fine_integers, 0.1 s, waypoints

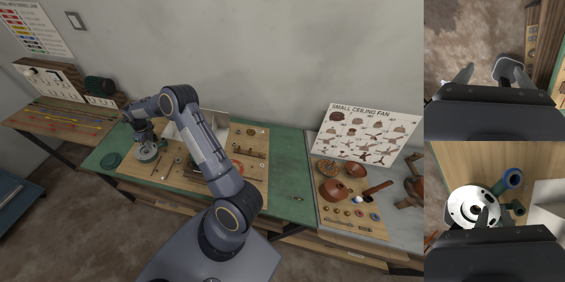R 615 -193 129, 0 -1 -100, 50 -87 1, 27. L 436 400 324, -1 -1 -100, 26 -96 1, 92. Base. Head -46 52. Camera 28 -55 792, 43 -45 -79, -72 -69 0
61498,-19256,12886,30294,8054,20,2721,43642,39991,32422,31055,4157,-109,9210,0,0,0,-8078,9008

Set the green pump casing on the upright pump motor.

58564,-21784,17039,30408,7986,22,0,43595,39987,32418,31059,4158,-89,9210,3,0,5,-8011,9008
